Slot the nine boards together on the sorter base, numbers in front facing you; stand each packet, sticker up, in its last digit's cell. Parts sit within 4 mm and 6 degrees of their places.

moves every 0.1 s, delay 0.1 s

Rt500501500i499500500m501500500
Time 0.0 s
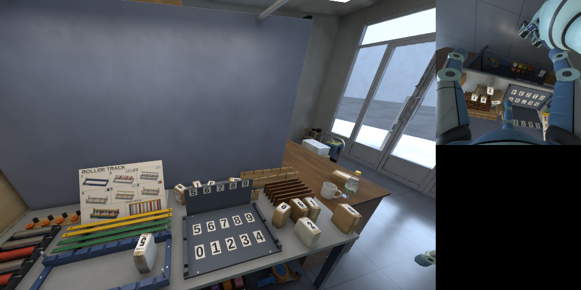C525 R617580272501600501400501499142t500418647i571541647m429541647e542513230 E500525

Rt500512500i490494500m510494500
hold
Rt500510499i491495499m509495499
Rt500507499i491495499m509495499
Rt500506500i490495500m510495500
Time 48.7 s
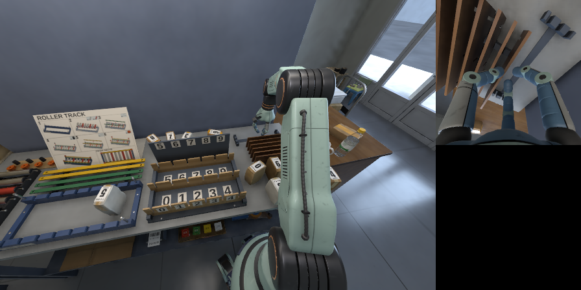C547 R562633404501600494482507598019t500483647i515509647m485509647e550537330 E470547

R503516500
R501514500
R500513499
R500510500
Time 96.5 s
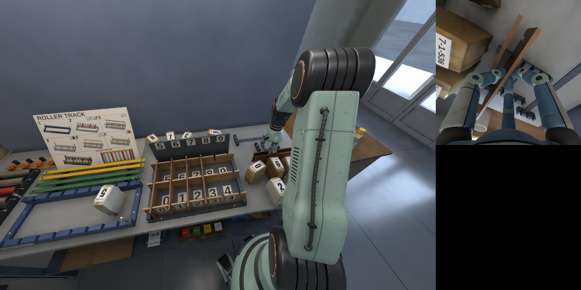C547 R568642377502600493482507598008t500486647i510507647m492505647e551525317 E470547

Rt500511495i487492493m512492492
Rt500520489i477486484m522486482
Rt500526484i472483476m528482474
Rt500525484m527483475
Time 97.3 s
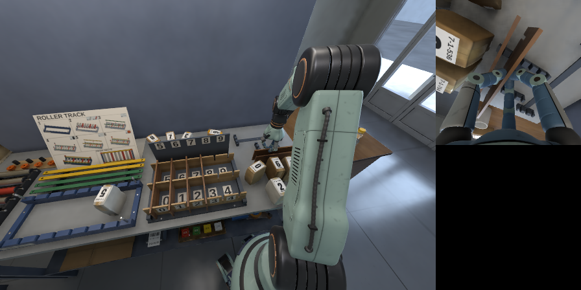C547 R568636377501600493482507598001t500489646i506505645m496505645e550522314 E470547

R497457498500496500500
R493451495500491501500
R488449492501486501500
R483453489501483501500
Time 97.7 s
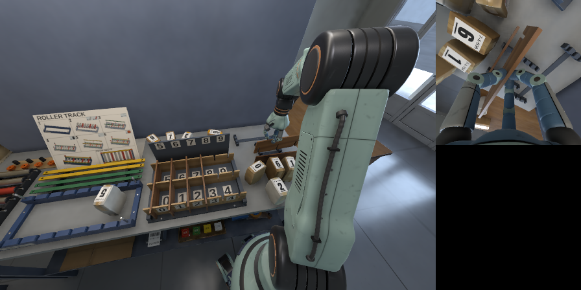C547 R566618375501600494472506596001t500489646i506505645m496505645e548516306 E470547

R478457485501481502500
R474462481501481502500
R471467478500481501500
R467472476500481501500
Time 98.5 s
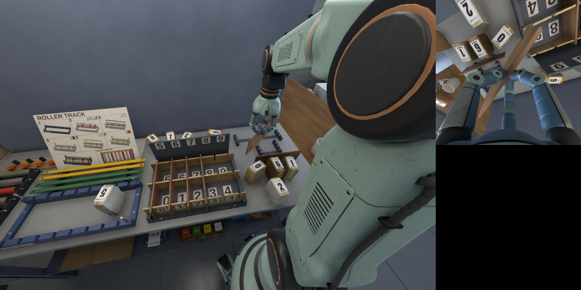C547 R540589356501600498424502564001t500489646i506505645m496505645e540504276 E470547

R459487471500481501500
R460490471500481501500
R459493471501481501500
R460496471501481501500
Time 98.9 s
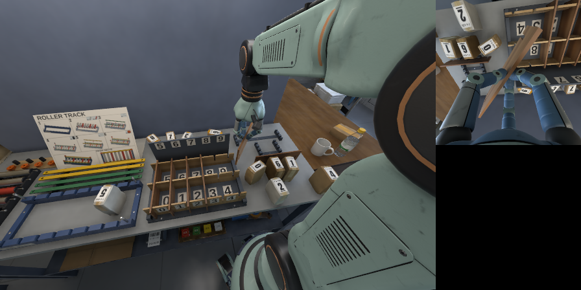C547 R523584342501600500408501539001t500489646i506505645m496505645e541502262 E470547

R461502472501481501500
R462510473501481501500
R469521478500482501500
R477532484500483501500
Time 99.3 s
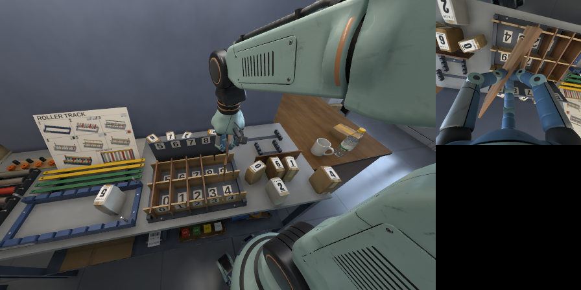C547 R506587330500600503401500512001t500489646i506505645m496505645e546502256 E470547

R487542491501484500500
R495549496501484500500
R499547498501487501500
R501539500501492501500
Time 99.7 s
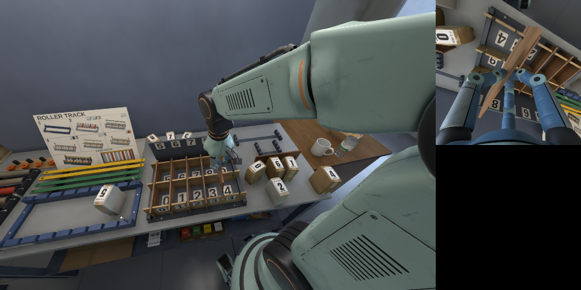C547 R501606327500600504401501487001t500489646i506505645m496505645e544502261 E470547

R501527500
R500512500
R500501500500500500500
hold
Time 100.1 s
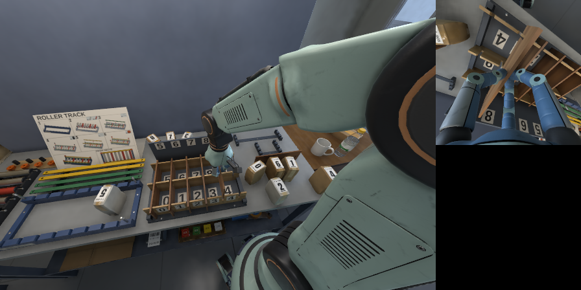C547 R501616327499600504402500482001t500489646i506505645m496505645e541503266 E470547

hold
R501508500501501499500
R501516501501502498500
R501517501
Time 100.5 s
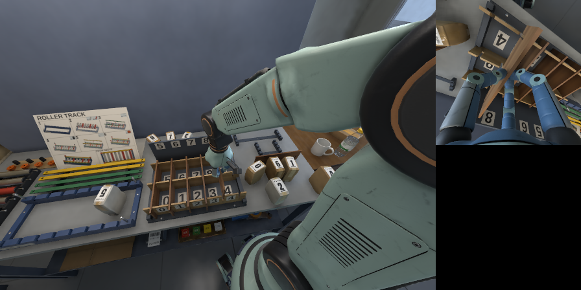C547 R502618327501600505401501483001t500489646i506505645m496505645e540503267 E470547

R500514500
R500515499
R500519500
R500523500
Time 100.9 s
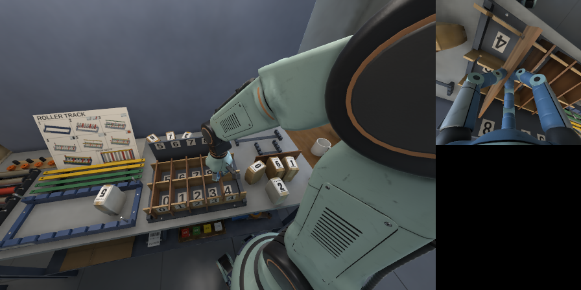C547 R502625327501600505401502484001t500489646i506505645m496505645e537504271 E470547

R500524500
R500525500
R501524500
R501519500
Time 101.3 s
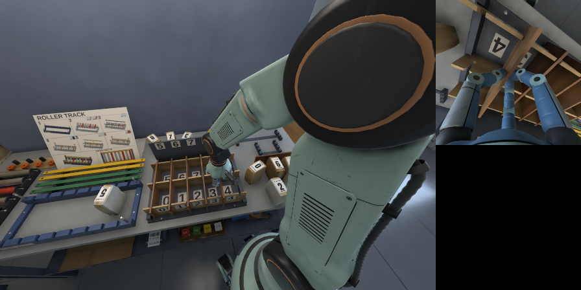C547 R502636327502600505401502484001t500489646i506505645m496505645e532506279 E470547

R500514500
R500508499
hold
hold
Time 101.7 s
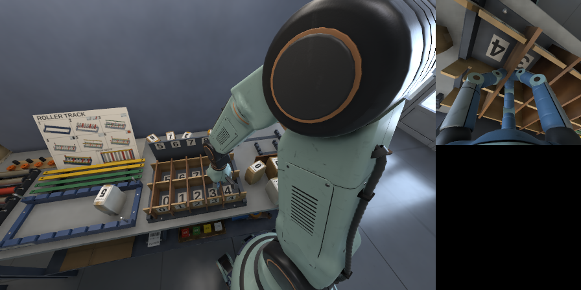C547 R502642327501600505401502484001t500489646i506505644m496505645e529508284 E470547

hold
R500499501t500518489i480487484m521486483
R500498501t500507497i493495496m508495495
Rt500499500i501500500m499500500
Rt500497500i503502500m497502500
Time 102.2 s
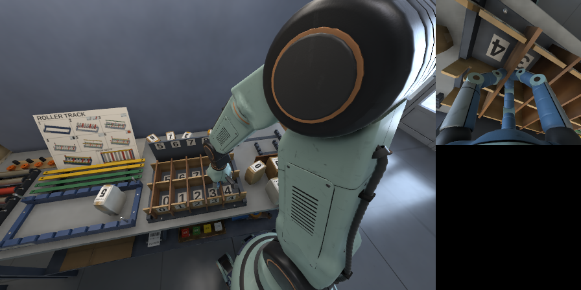C547 R502641327501600505401502484002t500488646i506505645m495505645e529508283 E470547

Rt500496500i504502500m496502500
Rt500495499i505502500m493503500
Rt500496500i505502501m492502501
Rt500499500i504502501
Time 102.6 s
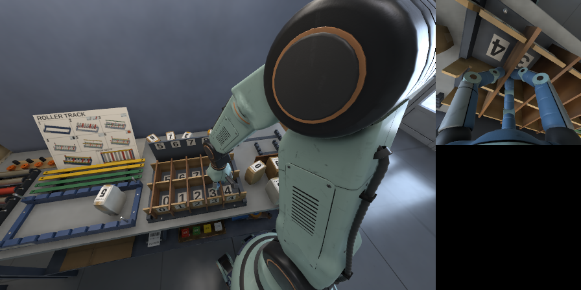C547 R502641327501600505401502484011t500483646i510507645m491507646e529508283 E470547

R500498500i503501501
R500486500
R501472501500501500500
R507461503500505500500
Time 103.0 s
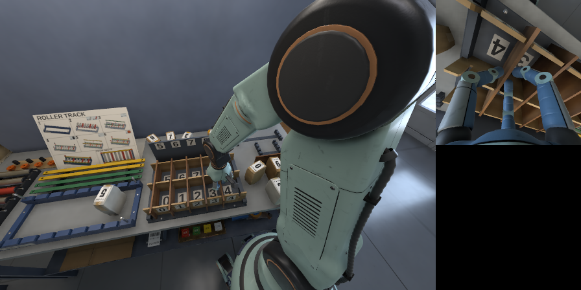C547 R502639327501600505401502484018t500482646i514509646m485509647e530507281 E470547

R514454507500509500500
R523459512499514500500
R530465517498518501500
R535474519498519500500
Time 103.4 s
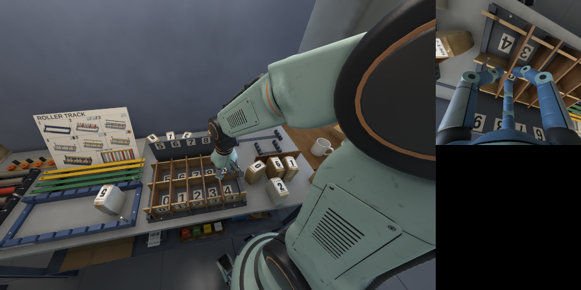C547 R508620330501600504400501497019t500482646i514509646m485509647e539503269 E470547

R538480520499519500500
R540485521499519500500
R542488522499519499500
R542492522499519499500
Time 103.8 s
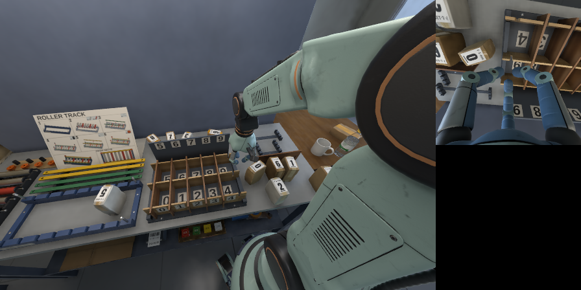C547 R524611339500600502403500525019t500482646i514509646m485509647e540503266 E470547

R543494522499519499500
R543496522499520499500
R543497522499520499500
R543499521499519499500
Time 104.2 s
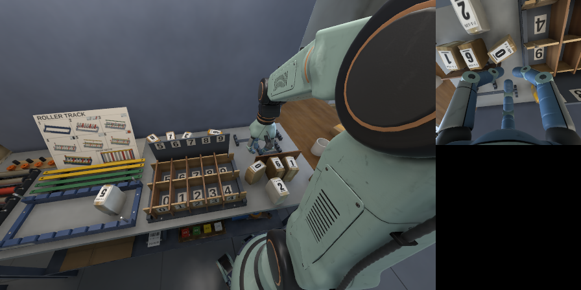C547 R545607350501600499417501555019t500482646i514509646m485509647e541504275 E470547

R544501522499519499500
R543503522499519498500
R543505522499519498500
R542508522499519498500
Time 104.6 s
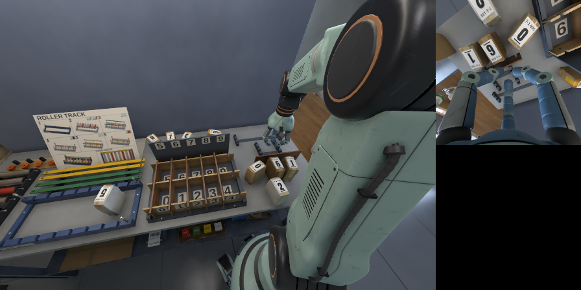C547 R562607358501600497434503575019t500482646i514509646m485509647e544506285 E470547

R541512521499519498500
R540517520499519499500
R537522519499518499500
R533532516499518498500
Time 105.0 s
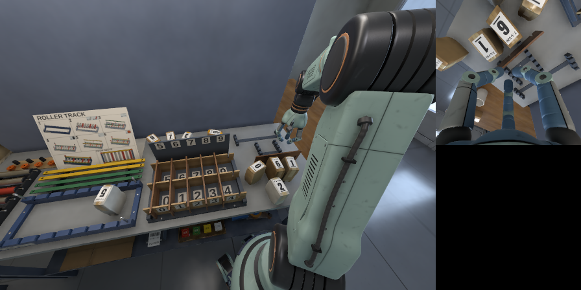C547 R580612368501600495458505591019t500482646i514509646m485509647e552512299 E470547

R525538513500516498500
R516538508500511498500
R507531503500505499500
R502519500
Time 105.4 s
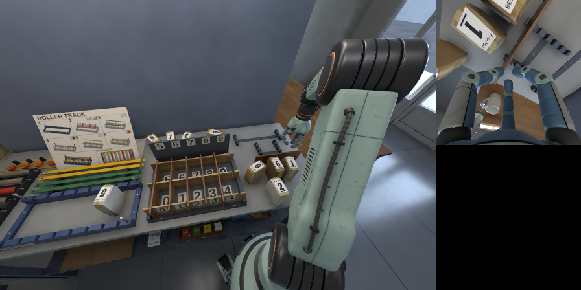C547 R591629374501600493481508598019t500482646i514509646m485509647e560522312 E470547

R500506500
hold
hold
R498508499
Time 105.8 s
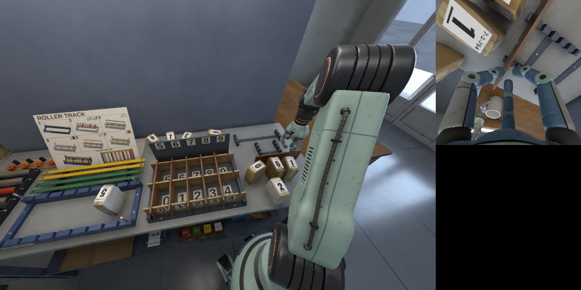C547 R592632374501600493482507598019t500482646i514509646m485509647e560522313 E470547

R496516499
R496517499
R497514500
R499512500
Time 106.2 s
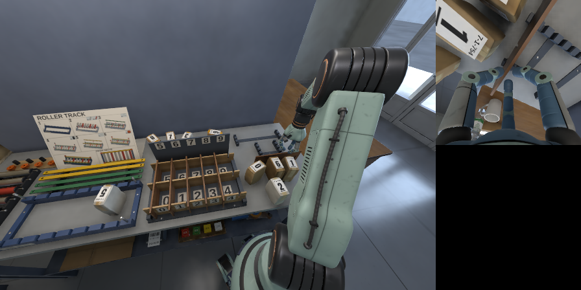C547 R591637374501600493482507598019t500482646i514509646m485509647e561524315 E470547

R500511499
R500506500
R500502500
R500500500
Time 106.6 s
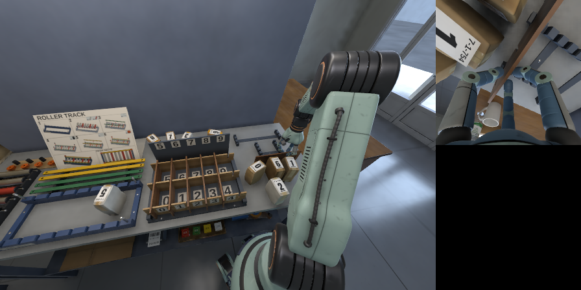C547 R590641374501600493482507598019t500483646i514509646m485509647e561526317 E470547

hold
Rt500504500i497498500m504497500
hold
Rt500504500i497498500m505497500
Rt500504500i496498500m505497499
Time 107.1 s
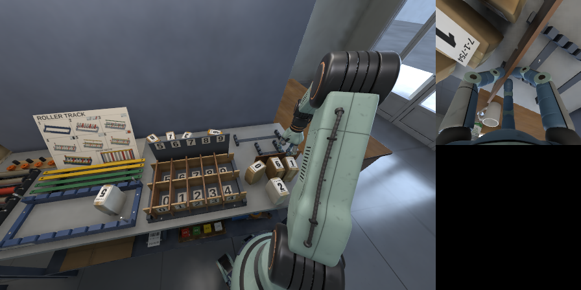C547 R590641374501600493482507598014t500485646i513507646m487507647e561526317 E470547

Rt500499500i496498500m505497499
Rt500499500i496498500m505497500
Ri496497500m505497500
Ri496497500m505497500
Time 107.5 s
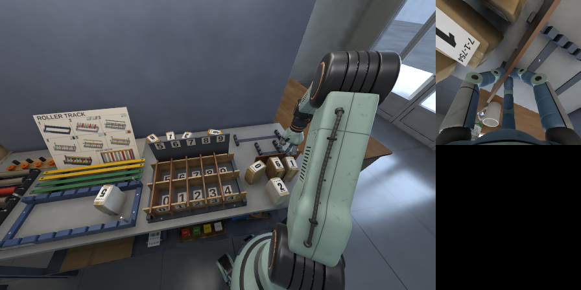C547 R590641374501600493482507598008t500485647i509506647m492505647e561526317 E470547

Ri496497500
Rt500507497i493496496m508495495
Rt500516492i482490486m519488485
Rt500524485i473484475m529483474
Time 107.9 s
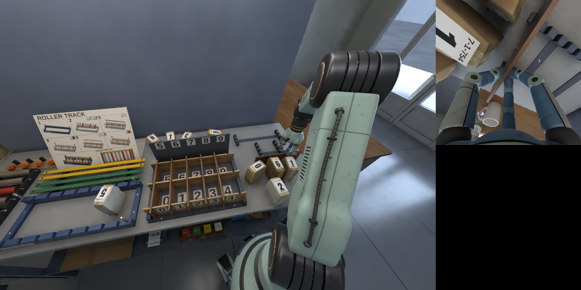C547 R590641374501600493482507598005t500485647i507504648m494504648e561526317 E470547

R500498500t500525484i472484474m530483472
R500489500i472484475
R500479500
R500469499
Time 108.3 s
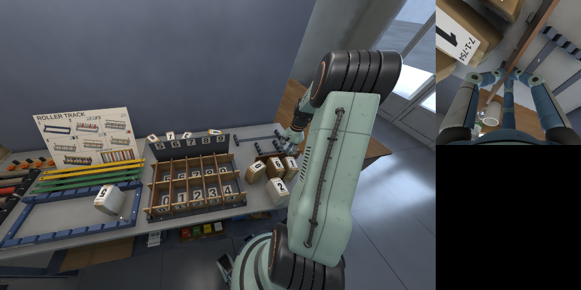C547 R590640374501600493482507598001t500487646i505503646m495503646e561525316 E470547

R500461500500500500500
R500454500
R500449500500499500500
R497448497500494500500
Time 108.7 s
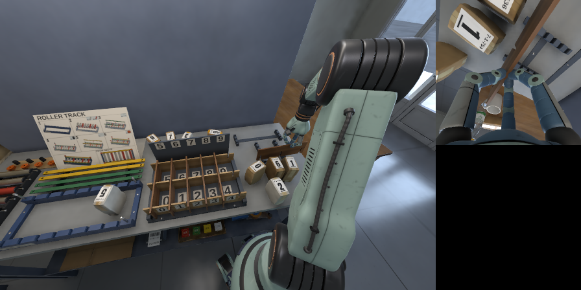C547 R590623374501600494482506598000t500487645i505503646m496503646e558519309 E470547

R493450494500489501500
R488457488499485501500
R483465484499482501500
R478473481500481502500
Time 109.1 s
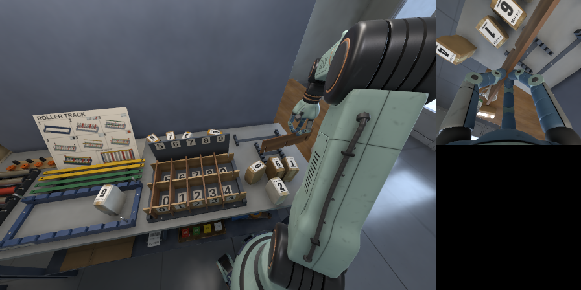C547 R587601371502600494467506594000t500487645i505503646m496503646e554512299 E470547

R474478479500481502500
R470483477499481502500
R467487478499481501500
R465491480499482501500
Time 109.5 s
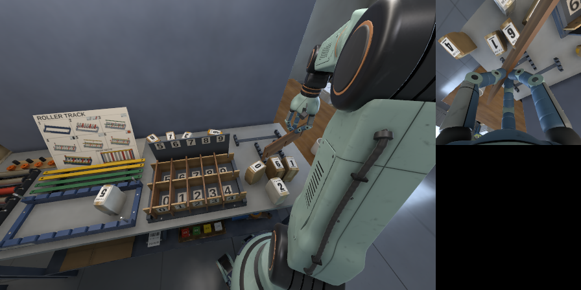C547 R576591361502600495441505581000t500487645i505503646m496503646e547507286 E470547

R463494481500481502500
R462497484500481502500
R461499487499482502500
R460501491499482502500
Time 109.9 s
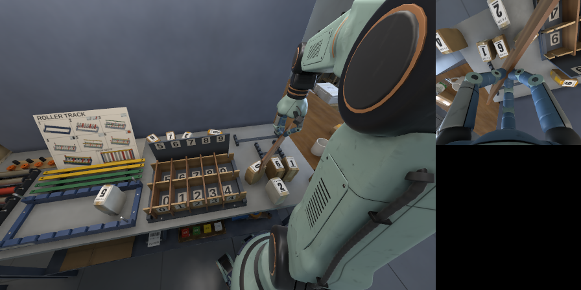C547 R560589353502600495421504561000t500487645i505503646m496503646e542504274 E470547

R460503493500481502500
R460505496500481502500
R460507498500482502500
R460511501500481502500
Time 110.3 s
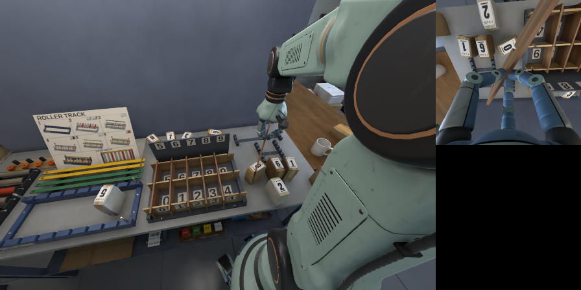C547 R543590349502600496407503535000t500487645i505503646m496503646e540503269 E470547

R462515504500481501500
R464519505499482501500
R466524506500481502500
R473531506500482502500
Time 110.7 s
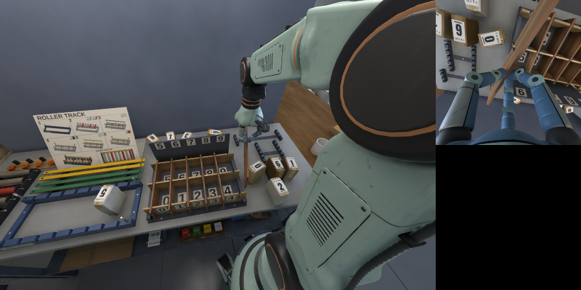C547 R525597350502600495400503507000t500487645i505503646m496503646e539504273 E470547

R478536505500483502500
R486535504500489501500
R493530502500494501500
R498517500
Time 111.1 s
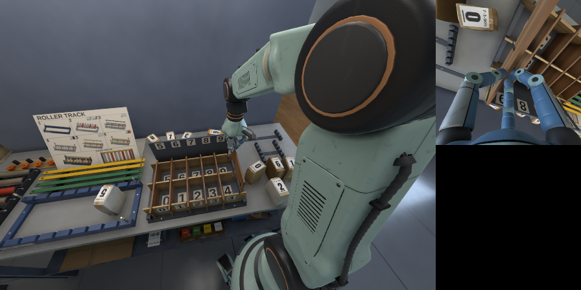C547 R516611352502600496401501484000t500487645i505503646m496503646e535506282 E470547

R500505500
hold
hold
R500492497501500496500
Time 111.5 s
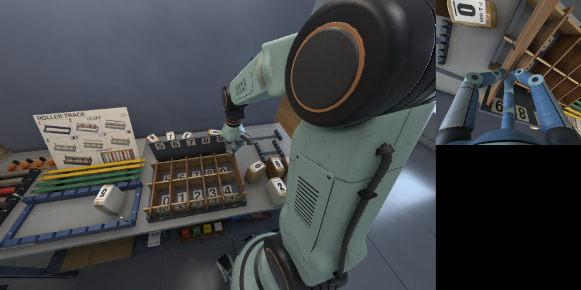C547 R515616352501600496402500481000t500487645i505503646m496503646e535507285 E470547

R500483495502500491500
R500479493502500488500
R500482493502500487500
R500493494502500488500
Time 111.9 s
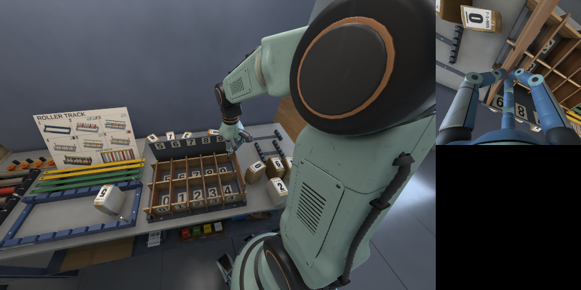C547 R515610350512599498402511482000t500487645i505503646m496503646e535506281 E470547

R500505495502500489500
R499514497502500489500
R499516499502500491500
R499511500501500495500
